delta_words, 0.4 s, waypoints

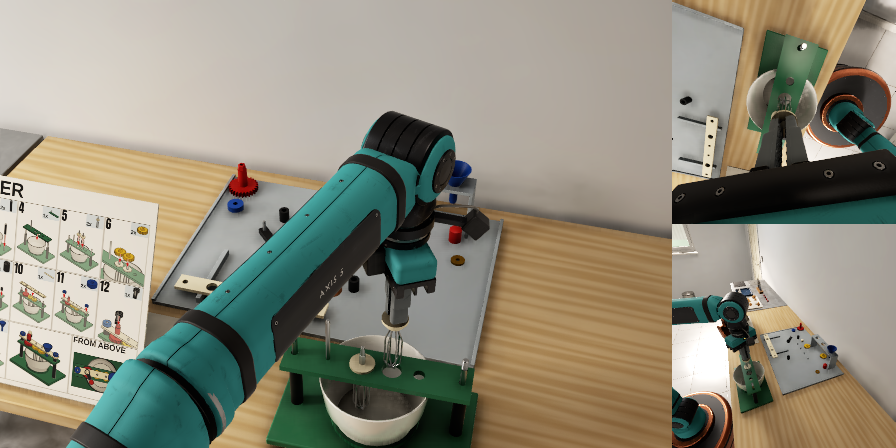R 74 719 732, -1 100 0, 26 0 -96, 7. Base. Camera 1801, 0 62 78, 100 0 0

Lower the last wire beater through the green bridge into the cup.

R down 11 cw 1 close 7 B500500500
